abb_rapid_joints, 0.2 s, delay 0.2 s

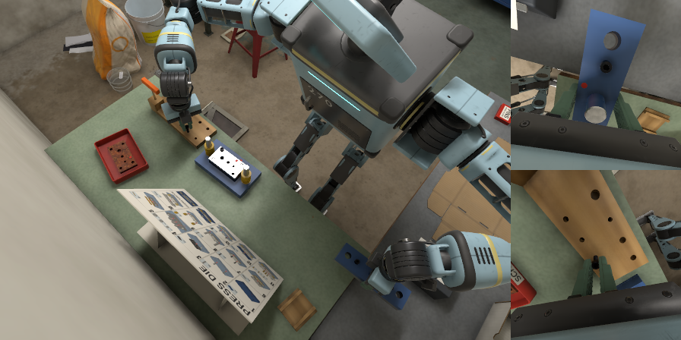R joints 93 70 -78 120 -101 87 -22, 413 -342 56, -1 -1 -100, -95 33 0, 12. L joints 128 84 -113 129 -95 81 -38, 360 387 85, 1 0 -100, 99 11 1, 56. Torso joints 425. Base. Camera 690 226 938, -34 -29 -89, -72 70 4
T_ROB_R: MoveAbsJ [92.6,70.0,-77.9,119.8,-100.8,86.8,-21.6], vmax, fine, tool0;
T_ROB_R: g_MoveTo 12.0;
T_ROB_L: MoveAbsJ [128.1,84.1,-112.9,129.1,-95.4,81.2,-38.4], vmax, fine, tool0;
T_ROB_L: g_MoveTo 56.0;
Set_torso [424.6];
Set_base [0.0,0.0,0.0];

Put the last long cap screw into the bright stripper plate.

T_ROB_R: MoveAbsJ [93.0,70.7,-77.4,120.5,-100.2,87.0,-25.4], vmax, fine, tool0;
T_ROB_R: g_MoveTo 9.0;
T_ROB_L: MoveAbsJ [128.9,84.3,-112.1,129.6,-94.5,82.5,-38.2], vmax, fine, tool0;
T_ROB_L: g_MoveTo 45.9;
Set_base [0.1,0.0,0.0];
